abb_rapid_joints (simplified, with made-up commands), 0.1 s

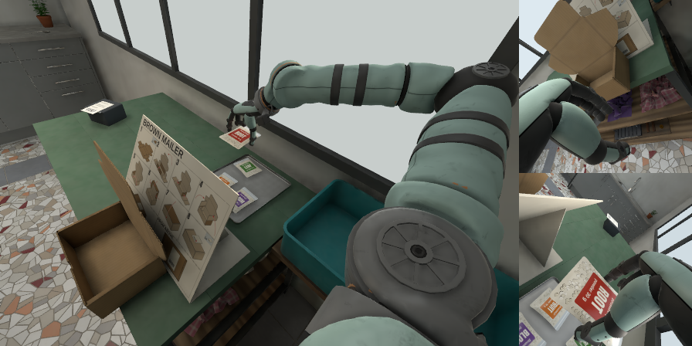R joints 87 107 -84 115 97 -45 39, 480 -399 1103, 13 2 -99, 98 14 13, 44, tips 12 1 105, 13 78 106, 5 37 53. L joints 9 56 8 135 114 -98 14, 339 239 1014, 4 -8 -100, -49 87 -9, 40, tips 13 -13 104, 18 -65 105, 3 -66 105. Torso joints 285. Base. Head -45 38. Camera 96 -61 1421, 50 -56 -66, -70 -71 6
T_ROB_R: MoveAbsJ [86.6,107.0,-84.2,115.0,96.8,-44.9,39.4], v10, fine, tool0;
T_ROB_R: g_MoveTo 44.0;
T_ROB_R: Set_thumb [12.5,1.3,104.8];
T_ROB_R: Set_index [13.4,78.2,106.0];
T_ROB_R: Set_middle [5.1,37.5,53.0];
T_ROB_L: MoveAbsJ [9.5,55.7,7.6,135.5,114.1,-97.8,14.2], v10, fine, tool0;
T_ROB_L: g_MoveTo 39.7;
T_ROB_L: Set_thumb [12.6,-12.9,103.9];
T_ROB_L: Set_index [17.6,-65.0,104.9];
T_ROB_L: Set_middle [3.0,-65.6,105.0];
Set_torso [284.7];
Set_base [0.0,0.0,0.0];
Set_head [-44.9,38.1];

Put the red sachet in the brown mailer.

T_ROB_R: MoveAbsJ [90.3,105.5,-80.3,118.0,97.5,-51.9,46.5], v300, fine, tool0;
T_ROB_R: g_MoveTo 29.1;
T_ROB_R: Set_thumb [13.4,9.0,105.0];
T_ROB_R: Set_index [12.8,71.7,106.7];
T_ROB_L: g_MoveTo 40.3;
T_ROB_L: Set_thumb [12.7,-12.9,103.9];
T_ROB_L: Set_index [17.7,-64.9,105.0];
T_ROB_L: Set_middle [3.1,-65.4,104.8];
Set_base [0.0,-0.1,0.0];
Set_head [-44.8,38.1];
